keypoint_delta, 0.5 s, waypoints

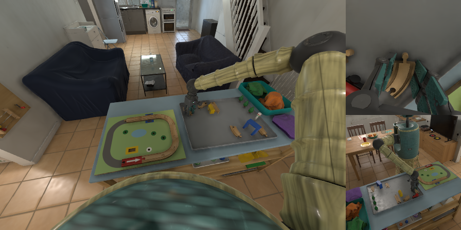R 126 636 621, 0 100 0, -83 0 -56, 40. Base. Camera 660, 0 74 68, 100 0 0

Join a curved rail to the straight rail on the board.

R497447500493501495508501505 B500500500
